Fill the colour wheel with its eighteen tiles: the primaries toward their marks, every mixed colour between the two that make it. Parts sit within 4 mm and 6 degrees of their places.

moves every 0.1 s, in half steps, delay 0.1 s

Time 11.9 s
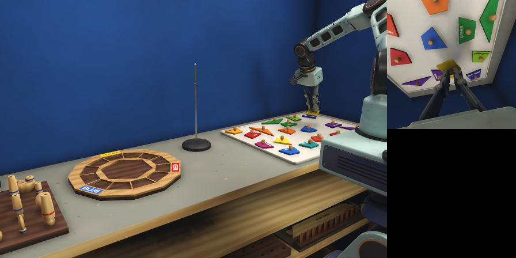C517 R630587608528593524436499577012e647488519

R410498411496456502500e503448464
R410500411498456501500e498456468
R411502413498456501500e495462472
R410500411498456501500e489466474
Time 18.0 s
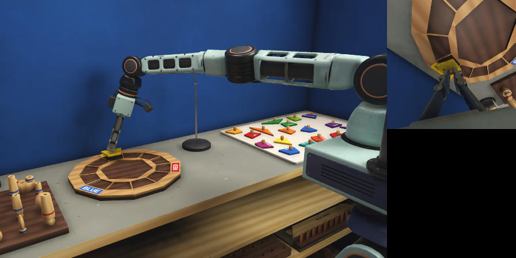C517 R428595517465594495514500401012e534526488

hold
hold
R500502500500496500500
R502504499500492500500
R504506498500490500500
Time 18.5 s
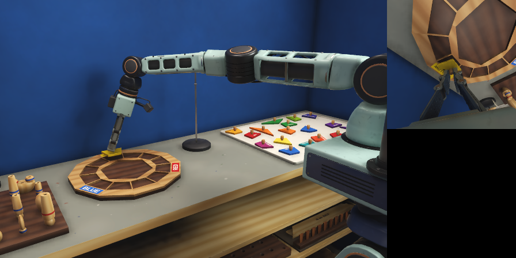C517 R429595518465594495515500401012e534527488

R504508500500490500500
R502510499
R501510497500498500500
R500508500
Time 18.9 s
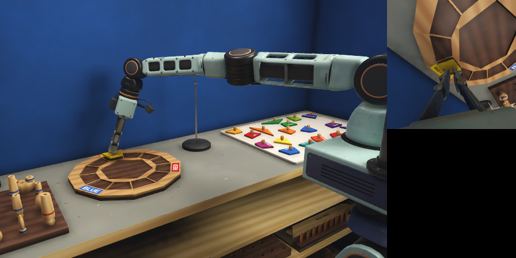C517 R429597517466594493521500402012e534528487

R501510502
R500512500
R500508500
R500504500
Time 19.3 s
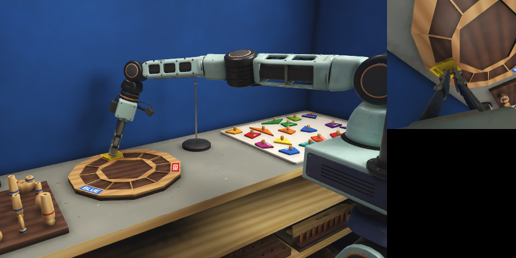C517 R429599517466594493521500402012e534529487

hold
hold
hold
R500500500500500500517
hold
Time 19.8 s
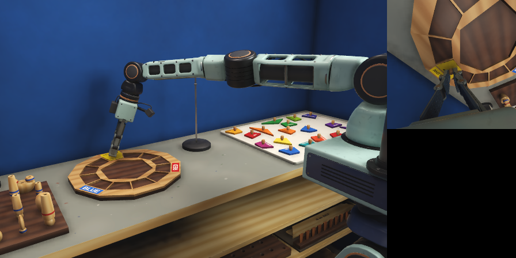C517 R429600517466594493521500402012e534529487

hold
hold
hold
hold
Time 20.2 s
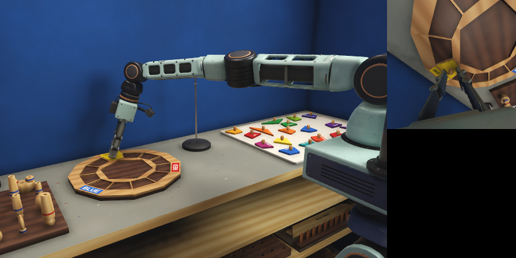C517 R429600517466594493521500402029e534529487

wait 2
R500486500
R502472499
R518464497500504500500
R535462496500508500500
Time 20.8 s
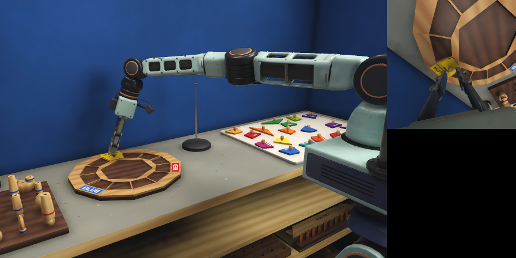C517 R430596517466594493521500402029e534528488

R546462496500510500500e570456566
R562470492499516498500
R581480493498526496500
R599486494498534496500
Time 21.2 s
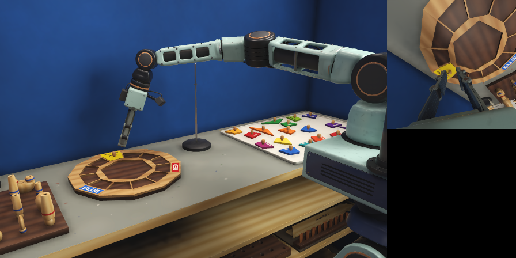C517 R442589516466594498509501400029e550517503

R613490497498550496500e595424537
R626496503497564493500e591420521
R631500509495570493500e580420506
R632500516495574493500e571422495
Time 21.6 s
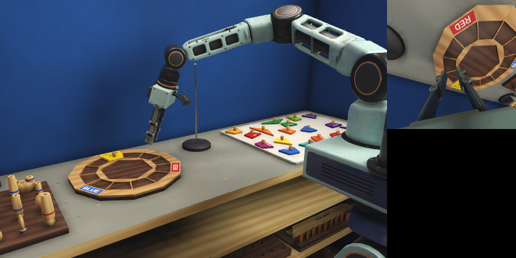C517 R467587516470595510469500405029e571500511

R630500523494574491500e562432488
R632500528494576491500e557440486
R628500532493576492500e556448484
R627500537493576494500e553454483
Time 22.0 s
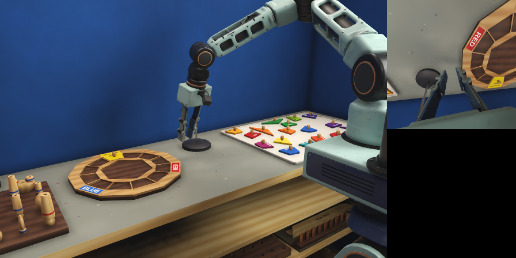C517 R493588520480596520428500431029e586484509

R627500541493576494500e556462484
R624498545492574497500e555468486
R621500548492574497500e555474486
R622500550492576497500e553480487
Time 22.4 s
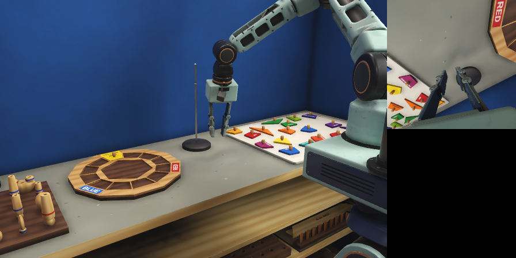C517 R524588530496598521401499489029e599475505

R620500551493574499500e555484486
R621500552494574500500e556488488
R617500554494574502500e554492489
R618502556494574502500e552496490
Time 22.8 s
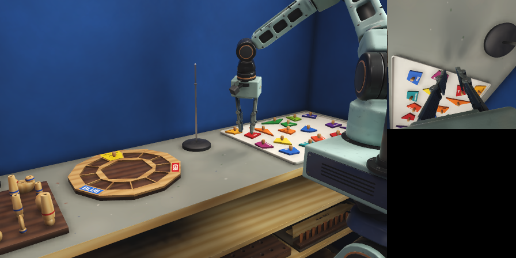C517 R551588541507599515410499544029e612471502

R617504554496570502500e549502493
R612508554496566502500e548508496
R601518547497556503500e541514501
R582526538499544503500e533518506
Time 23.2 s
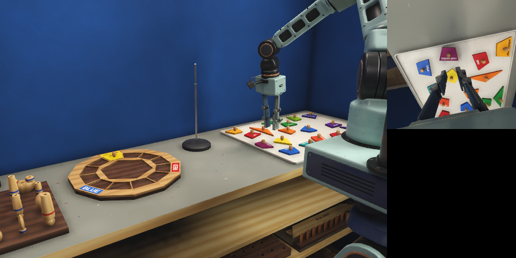C517 R576589553510599507445500583029e624471501

R551528525500528500500
R522524513500516500500
R506514504
R500502500502502499500
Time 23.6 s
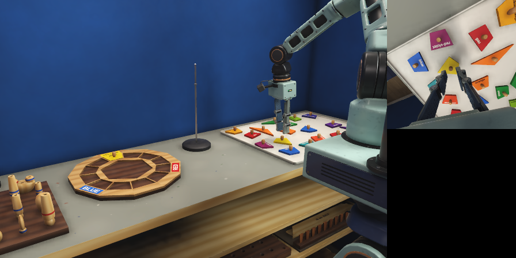C517 R586594558509600504462500592029e629475502

hold
R500500500
hold
hold
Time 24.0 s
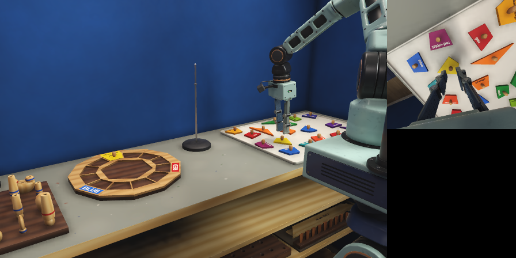C517 R586595558510599504463499593029e628475502

R500510500
R501526497
R501534497
R499532498
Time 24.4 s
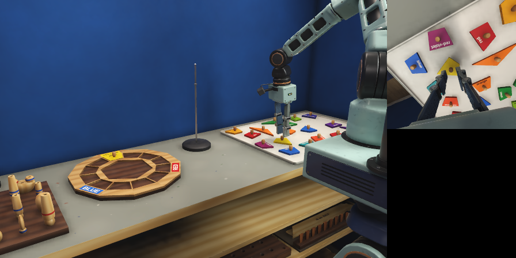C517 R586598558510599504463500593029e628476503

R499522498
hold
hold
R500498500500500500471
hold
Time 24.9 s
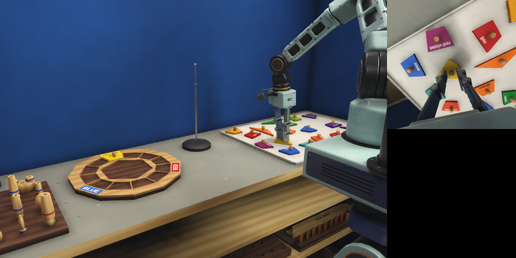C517 R586602557510599504463499593029e627478505

hold
hold
hold
hold
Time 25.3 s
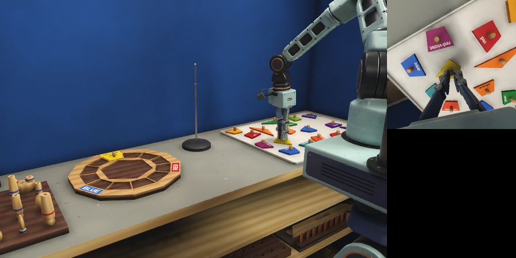C517 R586602557510599504463500593012e627478505

hold
hold
R500488500
R497470499500498500500e507490491
R478450489500492500500
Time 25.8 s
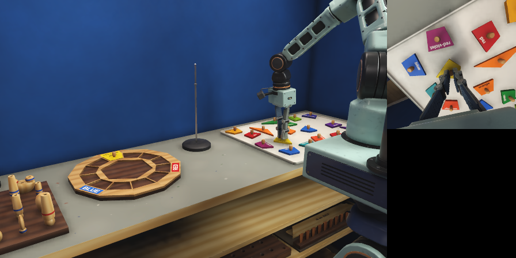C517 R586600557510599504462499593012e627478505

R455442475498484501500
R424450457497468499500e474470483
R401466443499452498500e465480493
R388482437500436500500e462492502
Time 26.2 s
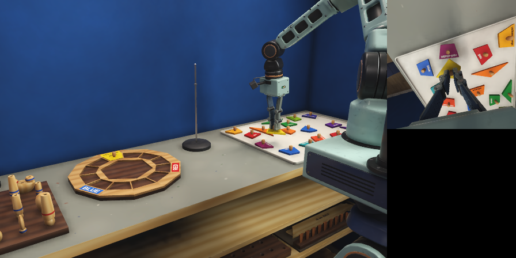C517 R574589551509599506446500584012e625472501

R386492438500422500500e461502509
R387498440498416501500e459512517
R386500443498416501500e457518522
R386502443498416501500e453524523
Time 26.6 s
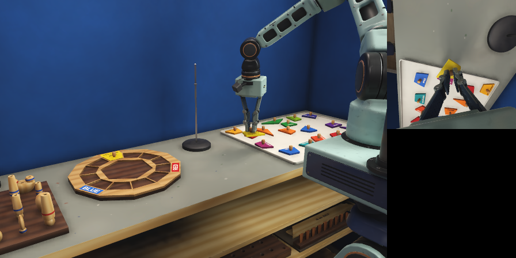C517 R551587538506599510411500546012e616471502

R384502443499414503500e448530526
R383500446499416503500e443534525
R384500448499416503500e438538523
R382500449501416502500e431544522
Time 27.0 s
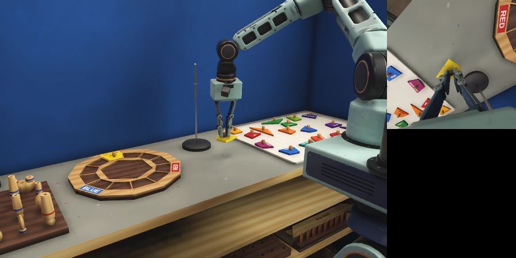C517 R526588526499599510401501483012e604478508

R380500449501414502500e425548517
R380500454501414502500e419552513
R381500458501416502500e416554506
R379500458501416502500e410556498
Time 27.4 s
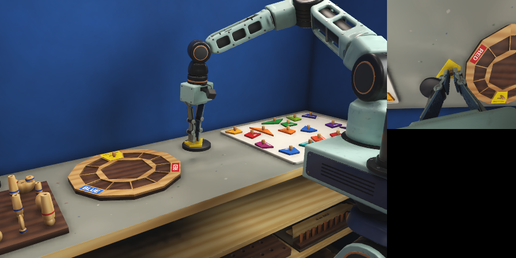C517 R496588514493599507438501422012e587488512

R376500460501414502500e405560489
R375502462501414502500e400560478
R379504467501418502500e397558464
R378506472501430502500e393560449
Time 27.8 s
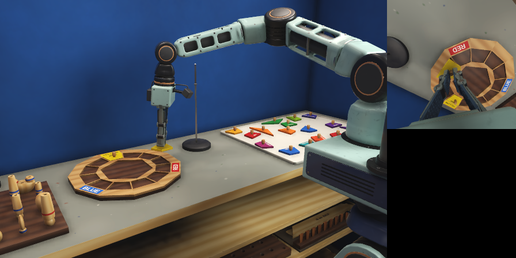C517 R469588505491600500498500400012e565502509

R383510476502446504500
R402520482502462504500
R424528488503476503500
R453530495503488503500
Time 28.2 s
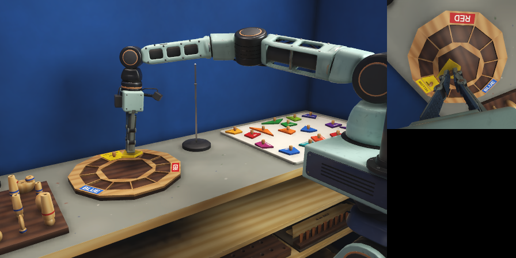C517 R448590500491599496533499406012e541515495

R476526499
R491520504501498502500
R497514503
hold
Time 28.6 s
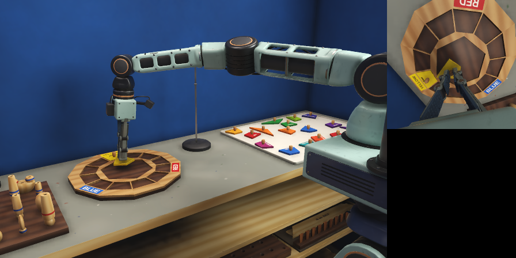C517 R441597499490599496539500408012e534520487

R500502500
hold
hold
R500504500
R500508500
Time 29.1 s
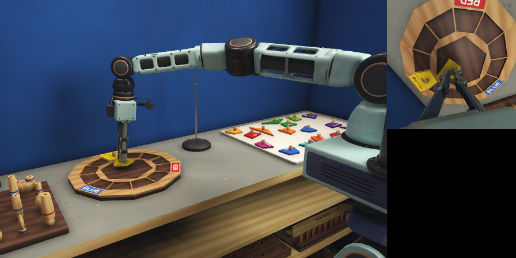C517 R441597499490599496539501408012e534521487

R500512500
R500512500
R500510500
R500508500
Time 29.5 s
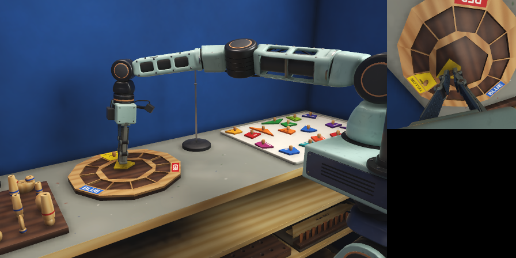C517 R441600499490599496539500408012e534522487

hold
hold
hold
R500500500500500500517
hold
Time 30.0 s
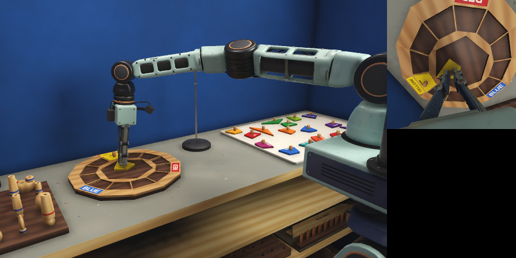C517 R441601499490599496539501408012e534523487

hold
hold
hold
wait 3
R498486501
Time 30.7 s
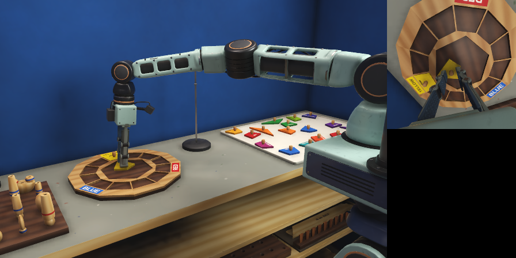C517 R441601499490599496539501408029e534523487

R503470503
R527456508500502500500e534468536
R556450520500506500500e563458565
R587458534500510500500
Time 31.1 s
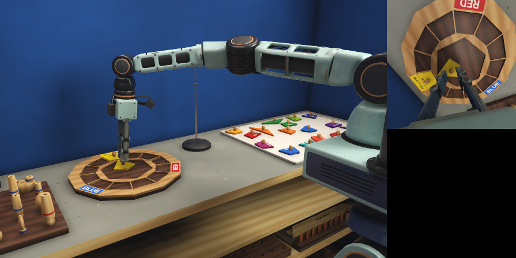C517 R443595500490599497538501408029e537519490

R611472539499514498500
R623486543497520499500e617454575
R623494543497524499500e615464561
R623500543498530496500e609468546
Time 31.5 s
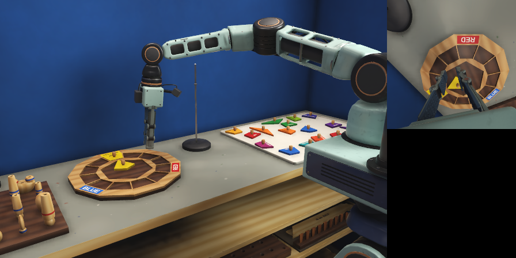C517 R465588508489599498528501404029e560507508

R623500543498534496500e607466534
R623500543498534496500e607466524
R624500545498534496500e603468514
R621500544498534496500e600470507
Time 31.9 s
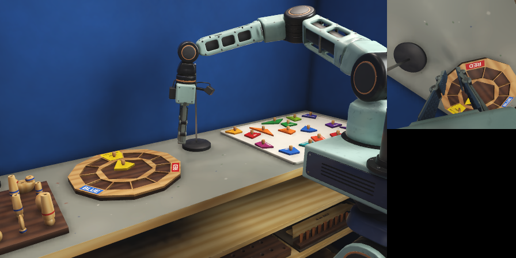C517 R492588517490600501504501400029e584499516

R621498544498534496500e600470501
R621500544498534496500e601474494
R621500544498534496500e596476487
R621500542498534494500e591478480
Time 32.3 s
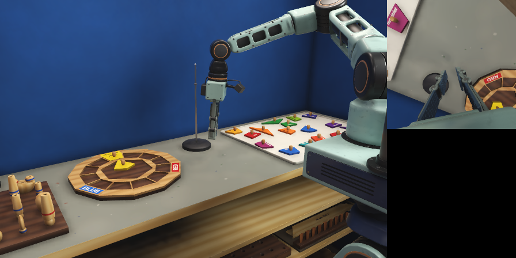C517 R516588526492600502482501402029e608492516

R621500542498534496500e587480475
R621500542497534497500e586482472
R621500544497534497500e582484469
R621500544498534496500e576486465
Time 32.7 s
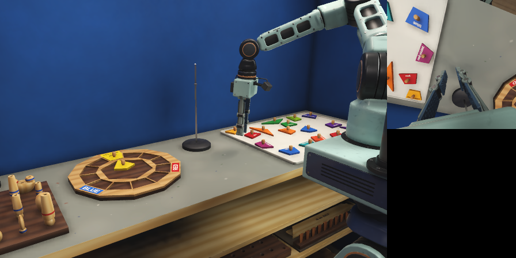C517 R546588536495600503454500411029e628488510

R621500542498534496500e569490463
R621500544498536496500e567492462
R621502544499534498500e560496463
R621502542499534498500e555498465
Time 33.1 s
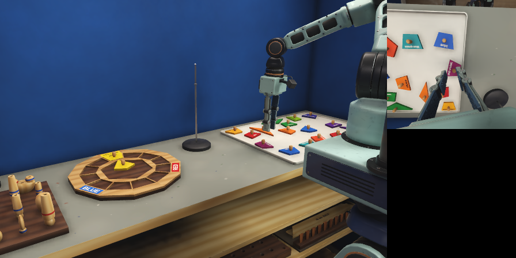C517 R573588546497600503432500427029e645486502

R619500542498534496500e547502468
R621500544498534496500e542504470
R621500544499534498500e539508473
R621500542497534499500e534510478
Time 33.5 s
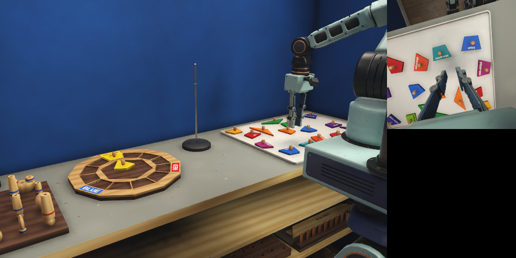C517 R600588556499600502415500447029e657486495

R621504542497534499500e529514482
R621506544499530498500e527520487
R618508541499526498500e525526492
R606518537499520498500e519530499
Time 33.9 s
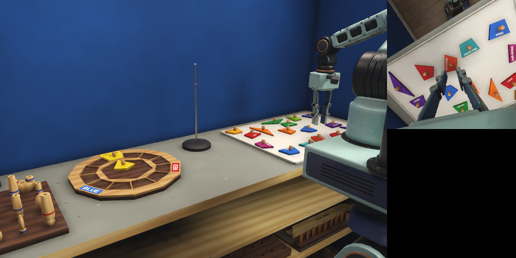C517 R623589564499600500405499467029e664490490

R588526531501516497500e513530505
R554526521501510497500e507524508
R525524509501506497500e503518507
R506514504
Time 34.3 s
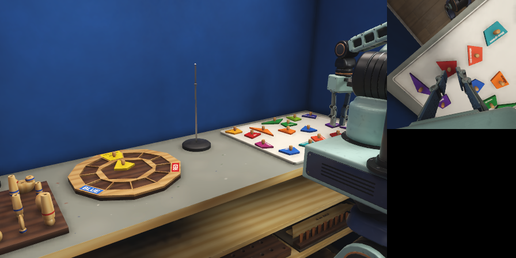C517 R646593571499600500402499482029e668497491

hold
hold
hold
R499518498
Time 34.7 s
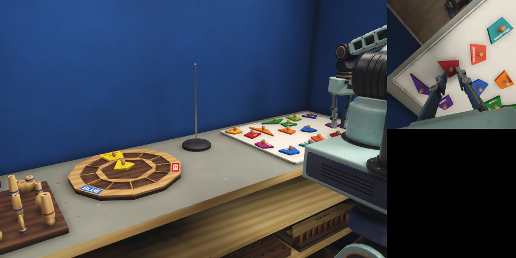C517 R647595572500600500401500483029e668498491

R501532497
R501534497
R500526500
R500514500
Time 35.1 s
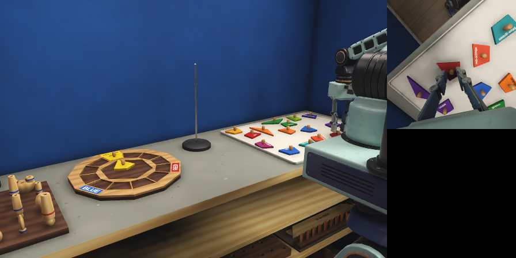C517 R647600572500600500401500483029e668500492

hold
hold
R500500500500500500471
hold
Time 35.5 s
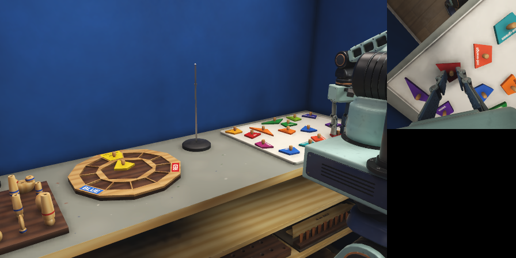C517 R647602572500600500401500483029e668501492

hold
hold
hold
hold
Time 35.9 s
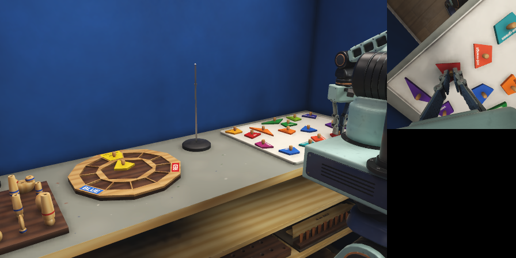C517 R647602572500600500401500483012e668501492

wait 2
R500488500
R495472498
R478452489e496472491
R456442481e493462488
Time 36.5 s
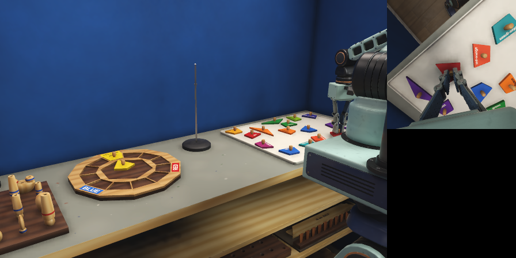C517 R646599571500600500401500483012e668499492

R423450471500496500500e484456492
R397466460498494501500e476458499
R384482454498492501500e472464505
R382490453498490501500e470470510
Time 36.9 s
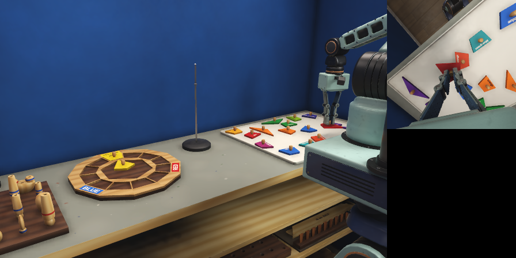C517 R631589565500600500402500481012e664489490

R384498454498490501500e466478516
R382500453499488503500e463482520
R383500452499488503500e457484522
R383500452501488502500e452486526
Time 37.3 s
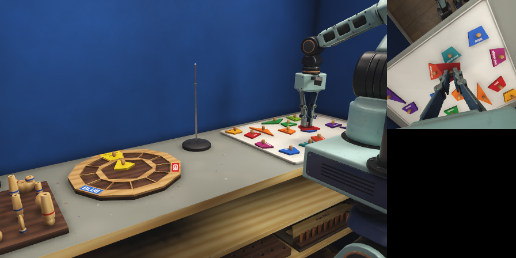C517 R608588556501600500403501474012e656483493

R382500453500488500500e447490530
R382498453498488501500e443494534
R384498454499488503500e438496534
R383500452501488502500e433498532
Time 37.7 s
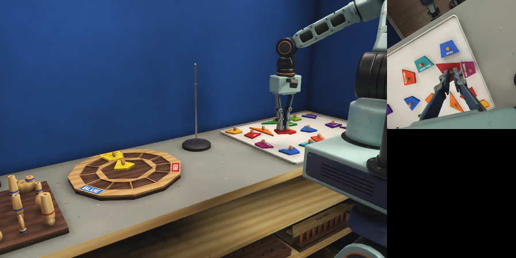C517 R579588544501600500407501464012e644481500

R383500452501488502500e427502532
R383500452498486501500e422506532
R384500454498486501500e417508529
R384500454501488502500e414512526
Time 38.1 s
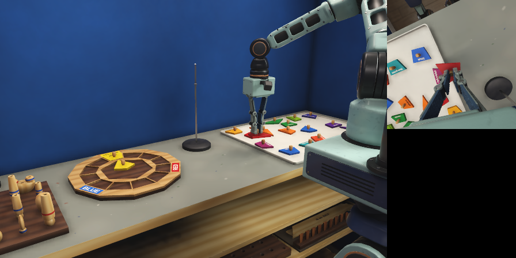C517 R556588535500600500410500457012e628481507

R383500452501488502500e411514521
R383500452501488502500e405516517
R384500454501488502500e405518511
R384500454499488503500e403522505
